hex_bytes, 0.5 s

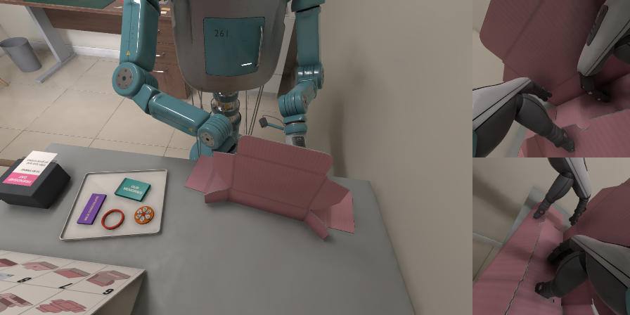R 64 575 355, -1 100 0, 86 1 -51, 52, tips 15 13 124, 21 78 125, 4 82 125. L 189 528 350, 4 96 -29, -13 30 95, 95, tips 16 8 124, 21 -101 126, 4 -101 125. Base. Camera 1333, 4 77 63, 100 -5 0

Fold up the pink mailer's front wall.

8008008008008008006AB8008008007FD81480880E7F480A7E673780594078769C2AB7F97F07FD800800800800800800800800800
